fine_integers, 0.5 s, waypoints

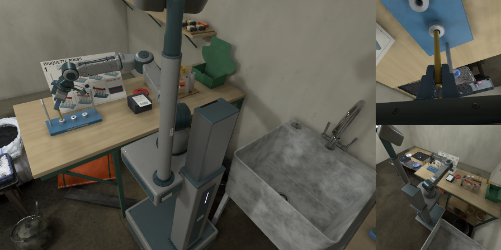R 595 360 133, 20 43 -88, -90 43 1, 9. Base. Camera -500 478 866, 54 -54 -65, -63 -77 11
59469,36009,13292,-14465,22842,3734,918,0,0,0

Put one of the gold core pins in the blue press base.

59428,35963,11310,-14348,22908,3703,35,19,-1,-6
